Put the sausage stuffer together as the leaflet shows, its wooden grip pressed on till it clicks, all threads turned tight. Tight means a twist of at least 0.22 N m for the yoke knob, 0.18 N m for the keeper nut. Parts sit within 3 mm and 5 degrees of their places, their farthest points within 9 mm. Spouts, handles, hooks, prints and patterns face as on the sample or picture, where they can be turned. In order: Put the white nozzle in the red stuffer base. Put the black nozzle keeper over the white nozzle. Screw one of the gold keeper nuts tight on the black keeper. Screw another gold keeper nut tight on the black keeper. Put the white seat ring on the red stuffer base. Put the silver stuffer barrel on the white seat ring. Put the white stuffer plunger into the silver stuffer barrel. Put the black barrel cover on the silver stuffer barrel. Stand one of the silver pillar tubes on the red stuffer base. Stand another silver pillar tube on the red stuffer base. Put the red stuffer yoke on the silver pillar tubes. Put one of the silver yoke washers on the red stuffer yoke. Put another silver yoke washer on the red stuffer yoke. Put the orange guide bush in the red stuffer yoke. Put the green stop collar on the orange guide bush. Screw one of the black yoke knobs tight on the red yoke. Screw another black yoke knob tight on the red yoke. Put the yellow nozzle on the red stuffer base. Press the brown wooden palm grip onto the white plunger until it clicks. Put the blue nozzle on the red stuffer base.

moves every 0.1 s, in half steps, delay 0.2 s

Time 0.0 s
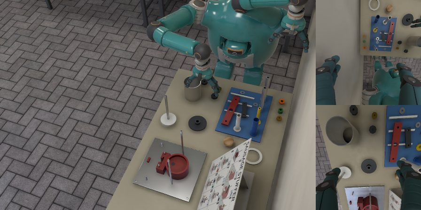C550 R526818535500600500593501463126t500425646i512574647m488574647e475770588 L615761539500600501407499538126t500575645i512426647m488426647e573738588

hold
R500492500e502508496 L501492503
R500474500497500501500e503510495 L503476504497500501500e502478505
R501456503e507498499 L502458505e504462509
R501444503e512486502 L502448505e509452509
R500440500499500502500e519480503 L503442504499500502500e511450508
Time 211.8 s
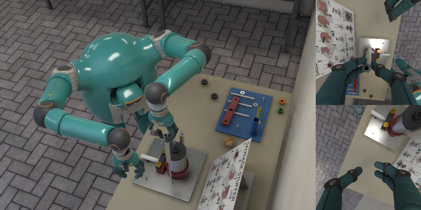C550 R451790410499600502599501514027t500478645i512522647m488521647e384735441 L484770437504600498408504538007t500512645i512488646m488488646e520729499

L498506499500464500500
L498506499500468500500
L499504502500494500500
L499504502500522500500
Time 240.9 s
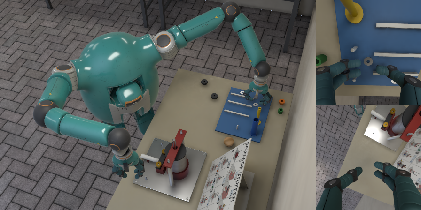C550 R451790410499600502599501514027t500478645i512522647m488521647e384735442 L593857541498600501409498541030t500524629i512477630m488477631e560751587

L499518502t500496500i500505500m500505500
L500508500
Li500505500m500505500
Lt500497500i500505500m500505500
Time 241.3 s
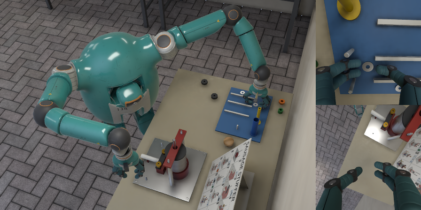C550 R451790410499600502599501514027t500478645i512522647m488521647e384735442 L593863541497600501409497541028t500523629i512478630m488478630e562752584

Lm500504500
Lt500497500i500504501m500504501
Lt500496500i500504501m500504501
Lt500501500i500504500m500499500
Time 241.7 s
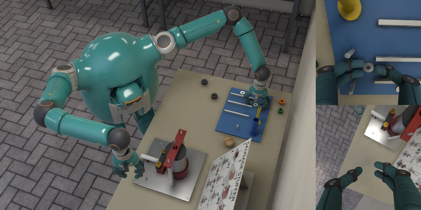C550 R451790410499600502599501514027t500478645i512522647m488521647e384735442 L593863541498600501409498541017t500519629i512484630m488484630e562752584

Lt500499499i500501499m500501499
Lt500497498i500502498m500502498
Li500501499m500502499
Li500502500m500503500
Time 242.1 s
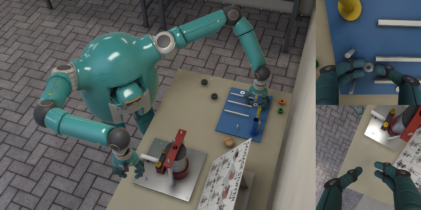C550 R451790410499600502599501514027t500478645i512522647m488521647e384735442 L593863541498600500409498541016t500519629i512486631m488486630e562752584

Li500503499
L499498502m500503499
L499488502
L496470498
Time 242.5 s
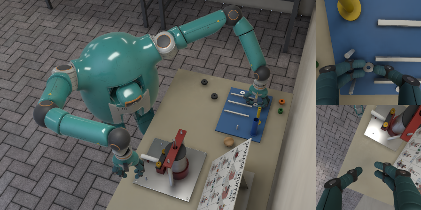C550 R451790410499600502599501514027t500478645i512522647m488521647e384735442 L593863541497600501409497541015t500518629i512486630m488486630e562752584

L490450493
L478432482
L465420472
L457412466
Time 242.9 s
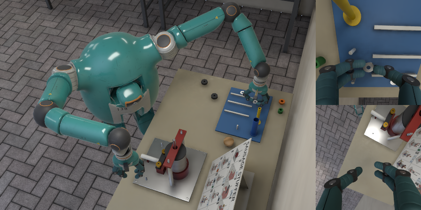C550 R451790410499600502599501514027t500478645i512522647m488521647e384735442 L591855540497600501409497541015t500518629i512486630m488486630e560750588

L453412464500498500500e483494532
L453414464
L453412464
L455412465
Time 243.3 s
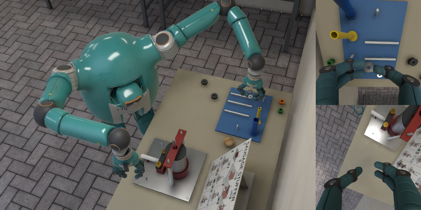C550 R451790410499600502599501514027t500478645i512522647m488521647e384735442 L581835533498600500409498541015t500518629i512486630m488486630e556747595

L454412462
L451418461
L444424457
L436436450500498500500
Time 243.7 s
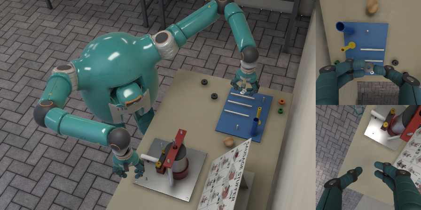C550 R451790410499600502599501514027t500478645i512522647m488521647e384735442 L571816525499600501409499540015t500518629i512486630m488486630e555746597

L428452444
L422470438
L418486437
L417494434
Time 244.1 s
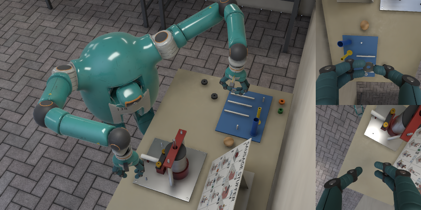C550 R451790410499600502599501514027t500478645i512522647m488521647e384735442 L556803515499600501408499540015t500518629i512486630m488486630e557745591

L417498434
L415500435497498501500e509488414
L415500435e503482409
L416500436
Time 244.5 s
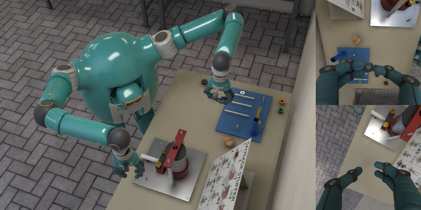C550 R451790410499600502599501514027t500478645i512522647m488521647e384735442 L538802501499600501408499540015t500518629i512486630m488486630e562744574

L417500434500500500500
L418502437
L417500434498500499500
L416500436e466486401
